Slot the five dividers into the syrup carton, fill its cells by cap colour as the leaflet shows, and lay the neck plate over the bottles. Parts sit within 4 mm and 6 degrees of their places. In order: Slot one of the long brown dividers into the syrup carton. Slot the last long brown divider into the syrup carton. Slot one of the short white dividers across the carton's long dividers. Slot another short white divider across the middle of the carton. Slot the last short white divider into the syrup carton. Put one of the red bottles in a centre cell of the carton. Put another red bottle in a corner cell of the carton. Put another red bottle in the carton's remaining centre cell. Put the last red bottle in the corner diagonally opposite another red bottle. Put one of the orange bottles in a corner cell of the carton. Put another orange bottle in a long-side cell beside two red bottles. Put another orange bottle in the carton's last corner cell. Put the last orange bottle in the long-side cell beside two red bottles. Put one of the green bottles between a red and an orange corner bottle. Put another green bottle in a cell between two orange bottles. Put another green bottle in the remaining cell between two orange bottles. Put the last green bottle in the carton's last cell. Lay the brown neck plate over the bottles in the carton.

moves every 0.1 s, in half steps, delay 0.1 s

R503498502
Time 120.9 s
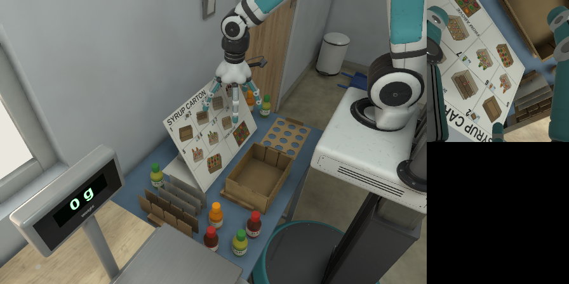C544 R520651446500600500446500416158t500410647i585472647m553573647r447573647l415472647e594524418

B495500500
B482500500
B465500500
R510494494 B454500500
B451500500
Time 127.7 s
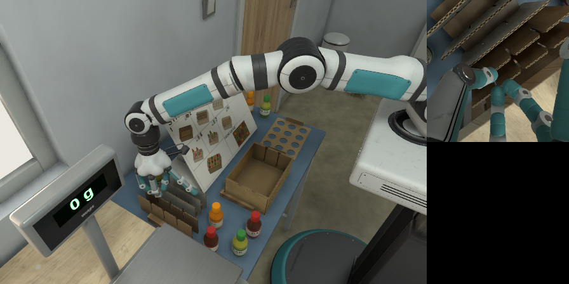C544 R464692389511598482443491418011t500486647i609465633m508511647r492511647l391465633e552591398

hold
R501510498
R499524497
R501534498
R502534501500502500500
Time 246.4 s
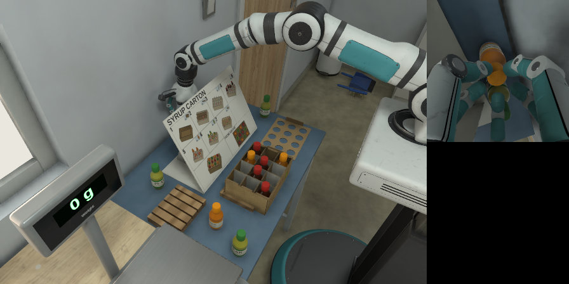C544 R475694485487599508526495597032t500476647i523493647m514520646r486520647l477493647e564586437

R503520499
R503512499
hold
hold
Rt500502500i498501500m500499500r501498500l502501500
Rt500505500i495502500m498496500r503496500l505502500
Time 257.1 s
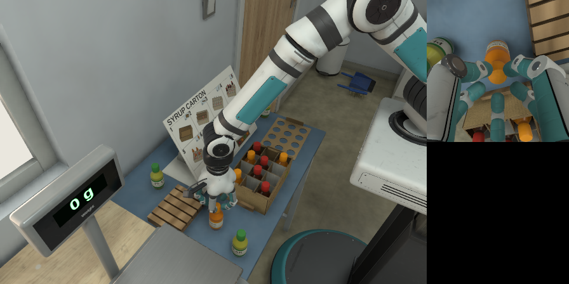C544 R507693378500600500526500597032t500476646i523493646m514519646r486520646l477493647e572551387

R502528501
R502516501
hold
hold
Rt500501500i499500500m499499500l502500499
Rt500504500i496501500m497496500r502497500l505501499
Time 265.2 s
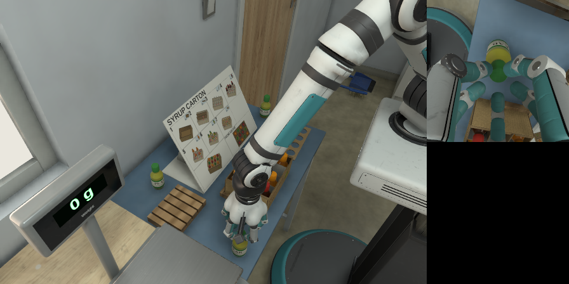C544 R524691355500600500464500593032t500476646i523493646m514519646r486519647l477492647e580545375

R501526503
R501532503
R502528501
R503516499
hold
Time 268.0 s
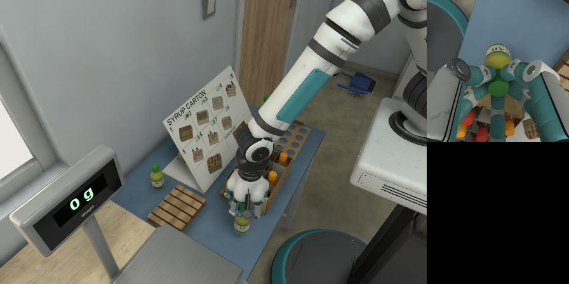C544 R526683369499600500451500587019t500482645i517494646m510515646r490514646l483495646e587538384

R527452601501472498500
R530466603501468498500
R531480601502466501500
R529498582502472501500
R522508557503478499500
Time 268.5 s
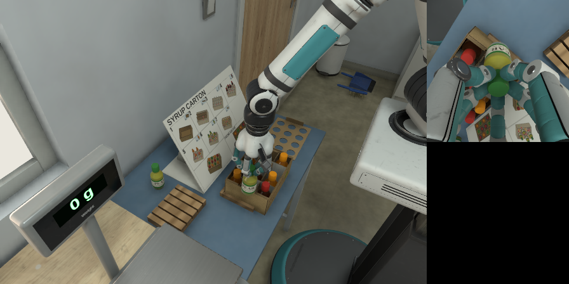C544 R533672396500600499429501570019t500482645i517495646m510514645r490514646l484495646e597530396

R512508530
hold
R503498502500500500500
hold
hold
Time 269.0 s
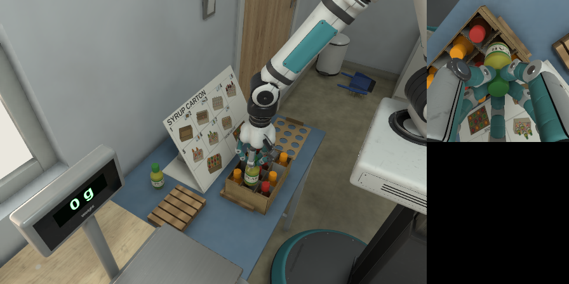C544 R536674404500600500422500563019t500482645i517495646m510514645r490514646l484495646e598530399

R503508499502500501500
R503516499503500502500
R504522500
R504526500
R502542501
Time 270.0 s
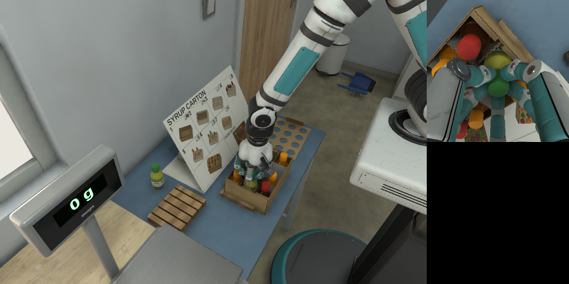C544 R536692404500600502422499563019t500482645i517495646m510514645r490514646l484495646e584539400

R502514501t500505498i492502496m495493496r505493496l508503496
Rt500499500i501500500m501500500r500501500l499500500
hold
Rt500499499m500500499r500500499
Ri500500499m500500499r500500499l500500499
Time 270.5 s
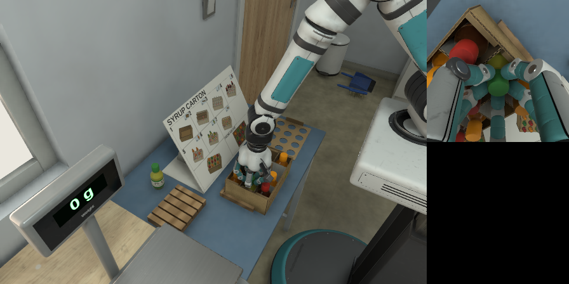C544 R536697404499600502422498563023t500480646i519494646m512516646r489516647l482494647e580542400

hold
hold
hold
R503478499
R503460499
R502462501500506500500
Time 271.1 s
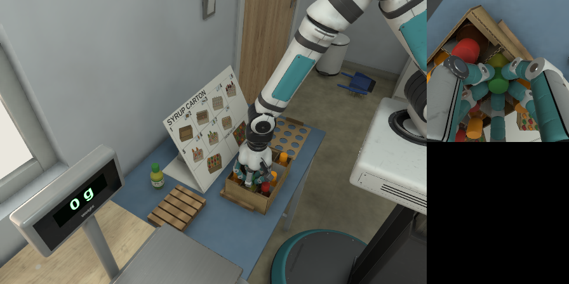C544 R536694404500600502422498563024t500480645i520494646m512517646r488516646l481494646e581541400

R499478502498514499500t500498500i502499500m501502500r498502500l497499500
R490486506500524500500t500497501i503499501m502502501r498503501l496499501
R479488509500532500500t500497501m502503501
R465488512499536502500t500498501i502499501l498499501
R451490513499538502500r499501500
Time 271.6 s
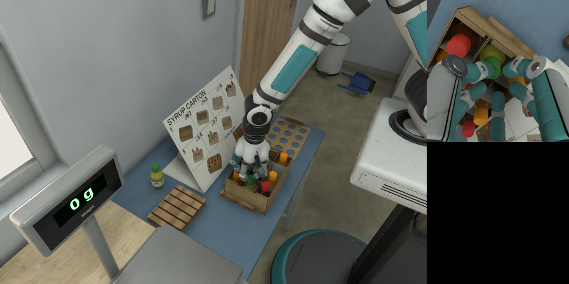C544 R532689405500600502436499577030t500477646i522493646m513518646r487518647l478493646e585539400

R434494510500538500500
R421496505500538500500
R414496501499538502500t500499500
R409496498499538502500
R408496495499538502500l499500500
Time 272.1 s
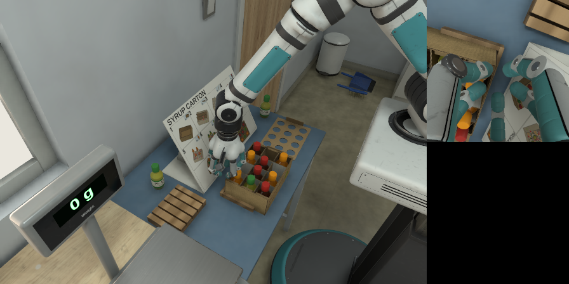C544 R512688406500600501467499594032t500476646i522493646m514519646r486519647l478493647e577545401

R407498492499536502500
R409498493499536502500
R412498495500538500500
R418500498502538501500
R423500501501538503500
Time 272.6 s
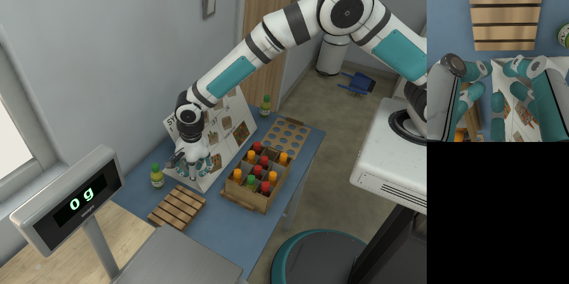C544 R487688404501600501502499600032t500476646i522493646m514519646r486519647l477493647e566558400

R427500506499538502500
R431500511499538502500
R437502517499538502500
R443502522501538503500
R450504531501538503500
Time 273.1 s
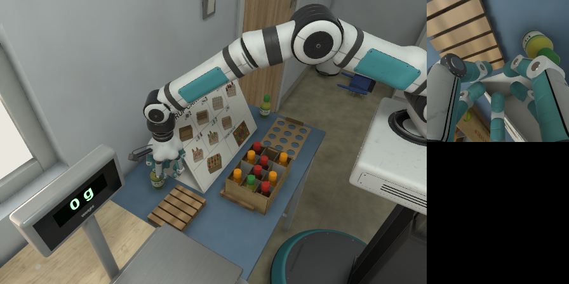C544 R468689407501600500536499593032t500476646i522493646m514519646r486519647l477493647e557574401

R456504537499536502500
R464506542499536502500
R472506544499536502500
R483504537502530501500
R491500523502522501500
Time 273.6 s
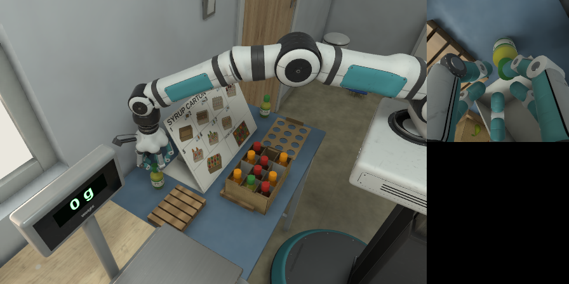C544 R457691417501600500565500576032t500476646i522493646m514519646r486519647l477493647e552592405

R499498509
hold
hold
hold
R503512502499500502500
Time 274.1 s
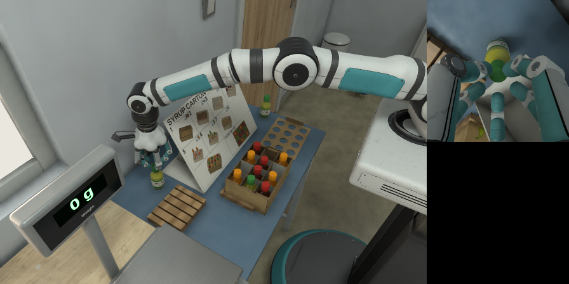C544 R456691419500600500570499571032t500476646i522493646m514519646r486519647l477493647e552595407

R503526502
R506532501
R504526500
R503516499
hold
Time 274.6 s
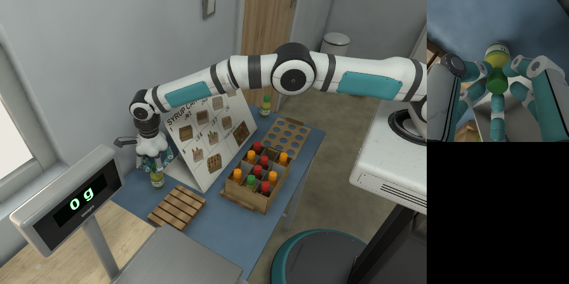C544 R456698419500600500570500571032t500476646i522493646m514519646r486519647l477493647e552599407

hold
Rt500501500i499501500m499499500r501499500l502500500
Rt500504500i496502500m497496500r503496500l505501500
hold
Rt500504500i495501500m497496500r503496500l505502500
Rt500504501i495501500m497496500r503496500l505502500
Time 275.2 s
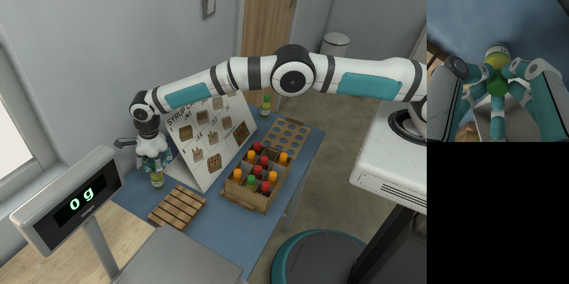C544 R456698419500600500570500571025t500479646i519494647m512516647r488516647l481493647e551600407

Rt500504501i498500500m500499500r500500499l501501500
Rt500503498i494502497m496494497r505494496l507503496
Rt500512492i482506489m488484488r512483488l520506488
Rt500519487i472509480m482475479r518475480l529509479
Rt500521486i470510477m481474477r519474477l531510477
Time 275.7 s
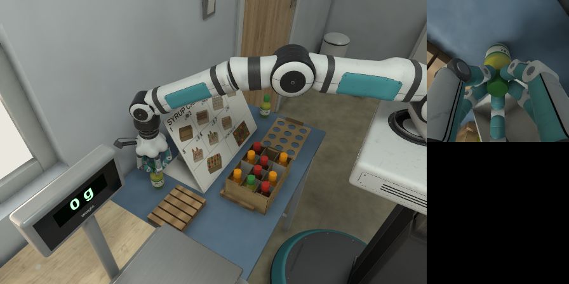C544 R456698419500600500570500571020t500482646i517495646m511515646r489515646l483494647e551600407

Rr519475478
Ri471510478
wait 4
R504494500
hold
hold
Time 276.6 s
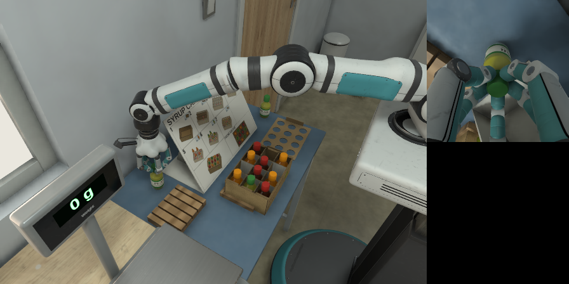C544 R456698419500600500570500571019t500483645i517495646m510514646r490514646l483494646e552599407

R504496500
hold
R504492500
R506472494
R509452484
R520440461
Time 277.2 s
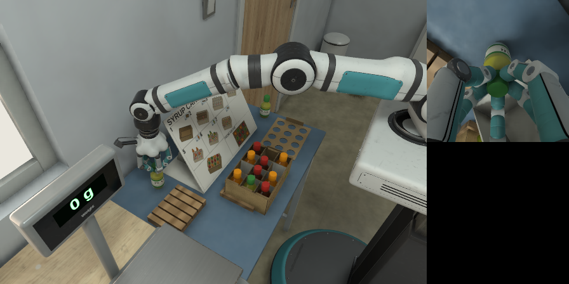C544 R456696418500600500570500571019t500483645i517495646m510514646r490514646l483494646e552597407

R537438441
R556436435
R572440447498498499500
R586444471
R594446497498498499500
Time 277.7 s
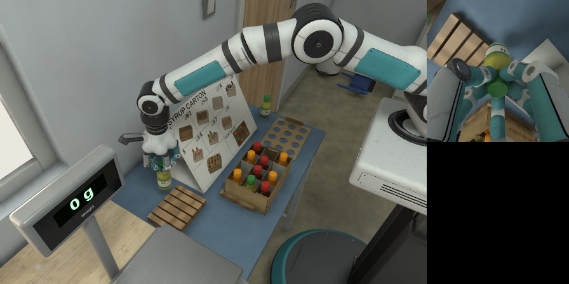C544 R467681405499600500570501572019t500483645i517495646m510514646r490515646l483494646e559571400

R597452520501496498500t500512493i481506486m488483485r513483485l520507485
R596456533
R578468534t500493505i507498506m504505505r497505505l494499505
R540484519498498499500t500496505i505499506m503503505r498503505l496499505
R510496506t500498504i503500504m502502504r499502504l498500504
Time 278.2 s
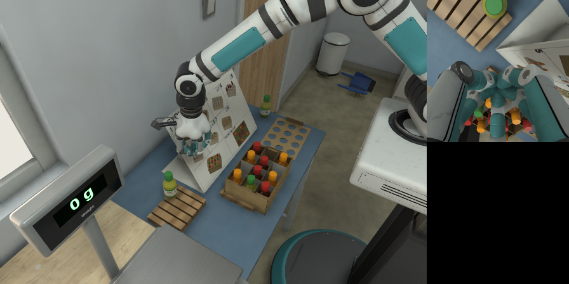C544 R491669409499600500568501573004t500489643i508497642m505508642r494508643l492497643e575548402

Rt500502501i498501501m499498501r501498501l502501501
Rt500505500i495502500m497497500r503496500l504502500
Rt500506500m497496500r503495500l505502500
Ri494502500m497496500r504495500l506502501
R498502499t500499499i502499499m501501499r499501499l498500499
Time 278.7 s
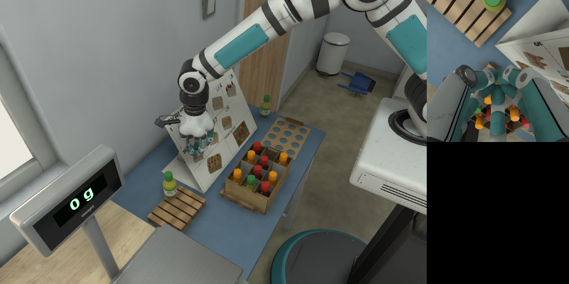C544 R492669410500600500568501574008t500488648i511497648m507510647r493509648l490497648e575547402

R482512494t500495499i506498499m503504499r497504498l494498498
R464524491t500492498i509497498m505507498r494507497l491497497
R446536485t500490499i511497499m506509499r493509499l489496499
R437542484t500492500m505507500l491497500
R436544483
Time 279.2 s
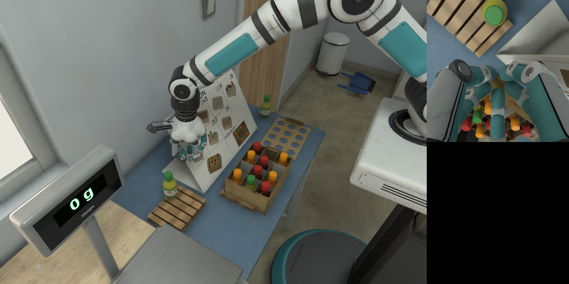C544 R484674408500600500568500574021t500481646i517494646m511515646r489515646l483494646e569554401

R440540484
R455530486m501501500
R473518491
R488506497
hold
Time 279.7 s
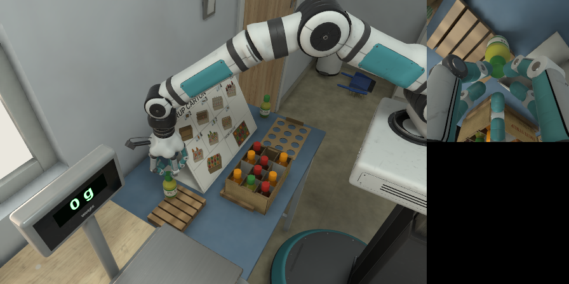C544 R470684404500600500568500574032t500476647i523493646m514519647r486519647l477492647e559570400

hold
R503512499502500501500
R503526499
R503532499
R502526501
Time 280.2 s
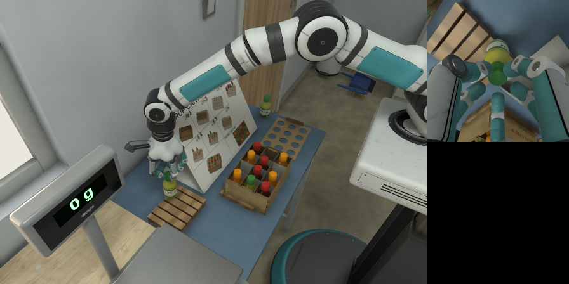C544 R470687404500600500568500574032t500476647i523493646m514520647r486519647l477492647e558573399

R503516499
R503502499
hold
Rt500502500i499500500m499499500r501498500l501501500
Rt500506500i496501500m497496500r503496500l505502500
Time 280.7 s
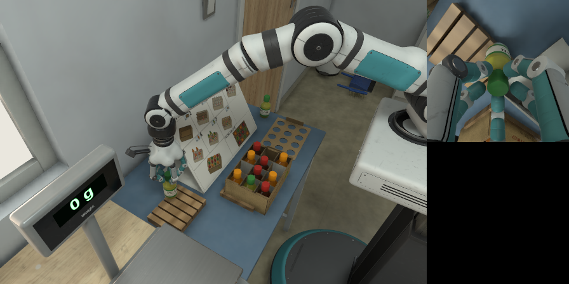C544 R469691403500600500568500574032t500476647i523493646m514520647r486519647l477492647e557575399

Rr503496500
Rt500506500i496501500m497496500r503496500l505501500
Rt500501500i495501500m497496500r503495500l505501500
Ri495501500m500500499r501499499l501500499
Rt500507497i494502497m496494496r505494496l507502496
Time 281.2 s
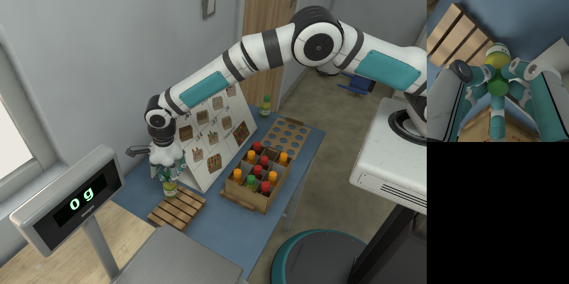C544 R469691403500600500568500574023t500481648i519494647m512516647r488516648l482494647e557575399

Rt500516492i483506489m489484489r512484488l518506489
Rt500523486i473509480m482476481r518475480l528509480
Rt500524485i471509478m481474478r519473477l530510478
hold
Rt500523485l529509479
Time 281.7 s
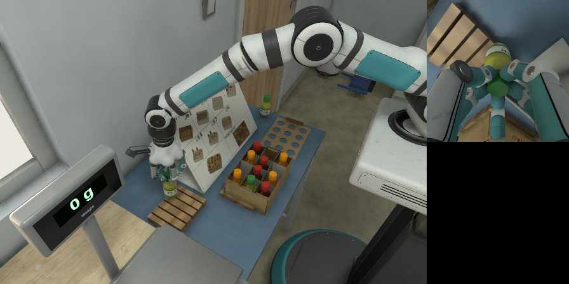C544 R469691403500600500568500574019t500483647i517495646m511515646r489515646l483495646e557575399

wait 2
R509472501
R521446500
R546428504
R574430508
R589436517
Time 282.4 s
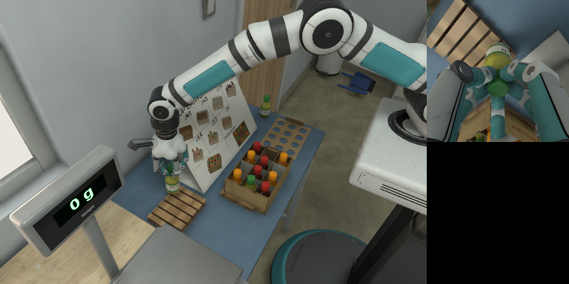C544 R474683404499600500568500574019t500483647i517495646m511515646r489515646l483495646e561566399

R594444525
R597452536
R599458541
R598466546
R597472547
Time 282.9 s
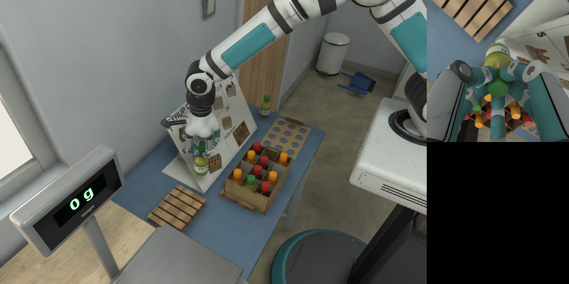C544 R498669411499600500568501574019t500483647i517495646m511515646r489515646l483495646e579543402

R599482548
R601492545
R597512529
R584528512
R558540496
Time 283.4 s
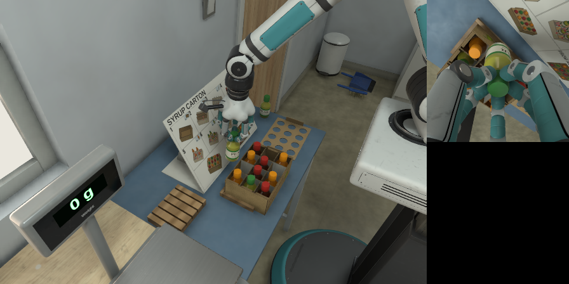C544 R524666423499600500568501574019t500483647i517495646m511515646r489515646l483495646e595532406

R536538491
R517524494
R508506498
hold
hold
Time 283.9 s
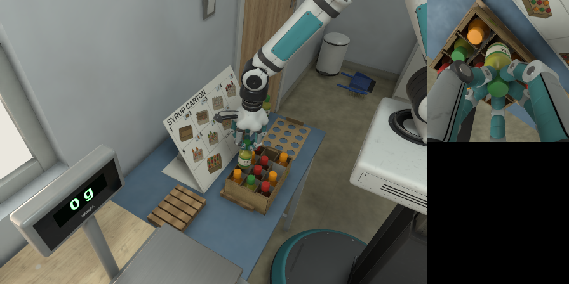C544 R532674421500600500568500574019t500483647i517495646m511515646r489515646l483495646e595532406

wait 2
R502500501
hold
Ri472510479m481475479r518473476
R502498501
hold
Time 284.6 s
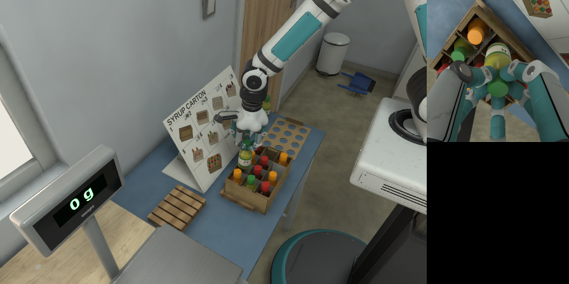C544 R532674421500600500568500574019t500483647i517495646m511515646r489515646l483495646e595532406

hold
R502508501
R501524498
R501538498
R503550499
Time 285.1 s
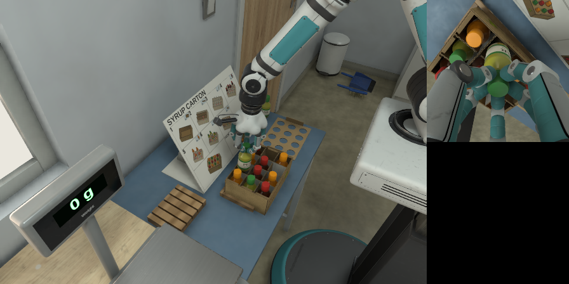C544 R532678421500600500568500574019t500483647i517495646m511515646r489515646l483495646e593534407

R503564502500500500500
R503574502
R503562499
R503542499t500518489i478507485m485481485r514479483l523507485
R504518500t500506497i492503496m495493496r505492496l508503496
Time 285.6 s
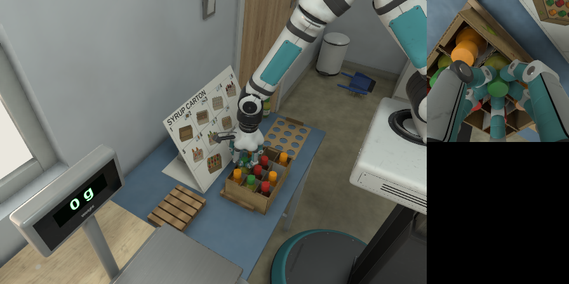C544 R532695421500600500568500574019t500483647i517495646m511515646r489515646l483495646e581543409

R504504500t500499500i501500500m500500501r500500501l499500500
Rm500501500r500501500
Rm500500499r500500499
Rt500500499i500500499m500500499r500500499l500500499
Rt500498499i502499499m501502499r498502499l498499499
Rt500497499
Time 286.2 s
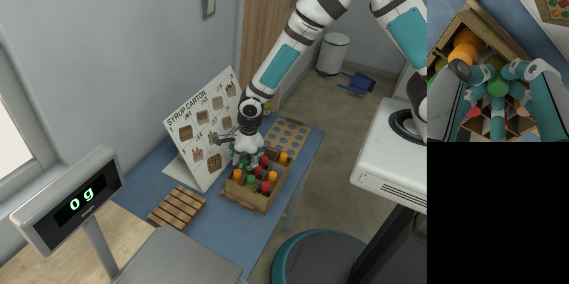C544 R532697421500600500568500574024t500481647i519494646m512517646r488517647l481494646e579544410

Ri502499500m501502500l498499500
Rt500498500m501501500
Ri500500501m500500501
Ri500500501
Rl499500501
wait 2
R502474501
R501450503
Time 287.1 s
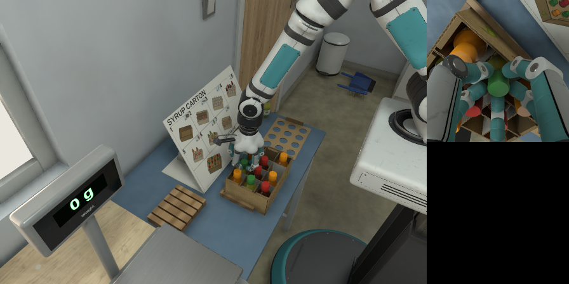C544 R532697421500600500568500574029t500477646i521493647m513518647r486518646l478493647e579545410

R495428516502494501500
R487418534503490499500t500498500i502499500m501501500r499501500l499499500
R474416552503490499500
R465420565504492500500
R456426572504492500500m501501500l499500500
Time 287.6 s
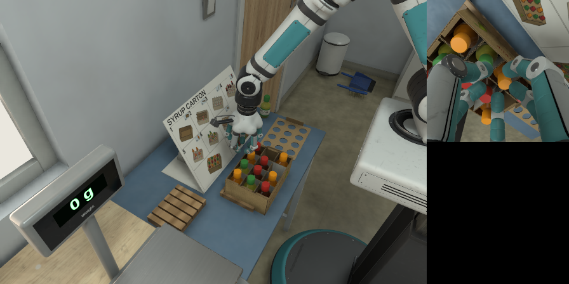C544 R528679428500600502564499577031t500476646i522493646m513519647r486519646l478493647e590536409

R450430575503492499500
R447436575503492499500
R444440576504492500500
R440444576504492500500
R436450578503492502500
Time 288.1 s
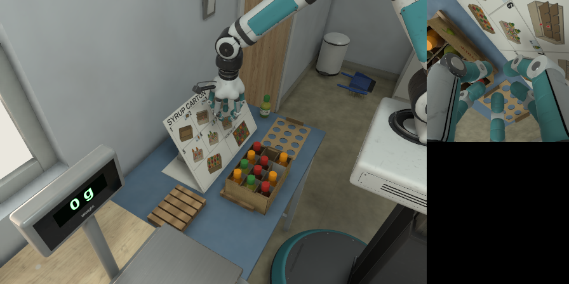C544 R514661447499600505558496582033t500476646i523492647m514520647r485519646l477493647e590537415

R433456579503492502500
R433462579504492500500
R432472581504492500500
R432484585504490500500
R435504587504488500500
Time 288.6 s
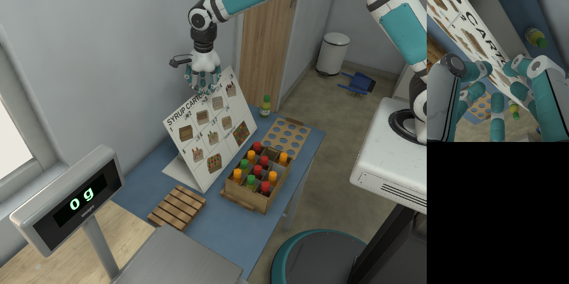C544 R495650468499600508551494586033t500476646i523492647m514520647r485519646l477493647e581548423

R444524585506488501500
R463550580506488501500
R482572571506488501500
R501590558505490503500
R515600546505492503500
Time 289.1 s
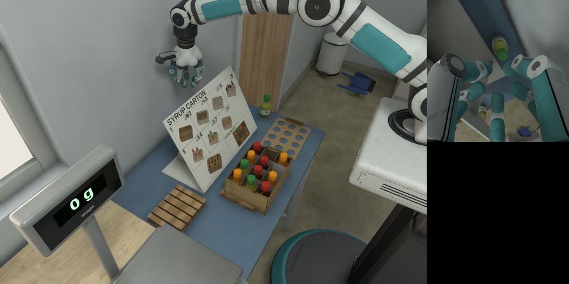C544 R482660490499599511542490590033t500476646i523492647m514520647r485519646l477493647e569570435

R526602536505492503500
R529600526504494500500
R523582516502496501500
R517562507502498501500
R510530503
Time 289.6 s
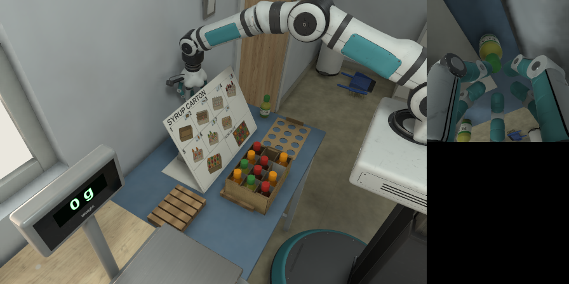C544 R487686499497599514536488592033t500476646i523492647m514520647r485519646l477493647e567582440

hold
hold
hold
R503508499
R504520498
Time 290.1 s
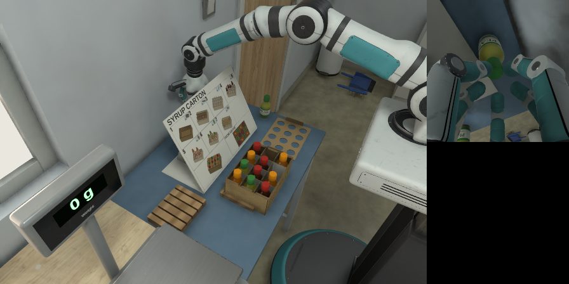C544 R487690499497599515536487592033t500476646i523492647m514520647r485519646l477493647e567583441

R504526498499498502500
R503524499
R504522500500500500500
R503520499
R503512499
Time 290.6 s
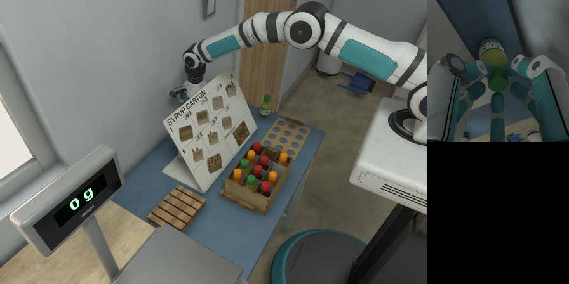C544 R488697499497599514536488593033t500476646i523492647m514520647r485519646l477493647e566587442

hold
hold
Rt500501500i498501500m499498500r501500500l502501500
Rt500504500i495502500m497495500r503497500l505502500
hold
Rt500504501i495502500m497495500l505501500
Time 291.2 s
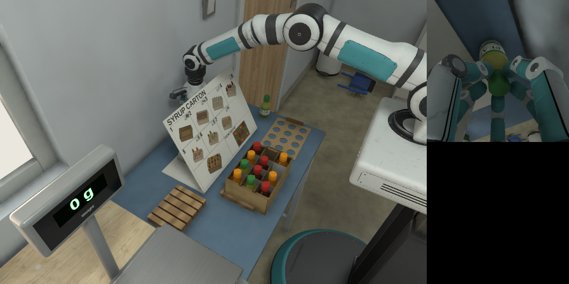C544 R488698499497599514536488593028t500478646i521493647m513517647r487518646l479494647e566588442

Rt500504501i495502500m496495500r502496501l505501500
Rt500505500i499500499m499499499r502497500l501500499
Rt500500499i500500499r503496500l500500499
Rt500509495i486504493m491487492r507490494l514504493
Rt500518490i475508485m484477484r514481485l525508485
